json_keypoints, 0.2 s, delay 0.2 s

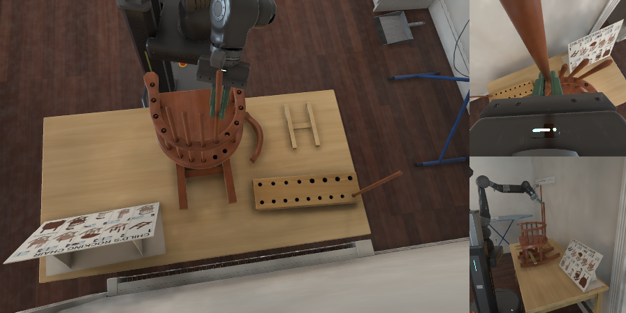R 201 -551 590, -3 -66 -75, -100 5 -1, 10. Base. Camera 231 -891 1303, 3 32 -95, 99 12 7
{"arm": {"points": [204.3, -472.0, 679.5, 215.8, -552.0, 589.6, 185.5, -550.5, 589.4]}, "base": [0.0, 0.0, 0.000]}

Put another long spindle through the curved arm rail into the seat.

{"arm": {"points": [204.3, -472.8, 622.3, 210.9, -552.5, 532.2, 190.5, -551.5, 532.1]}}
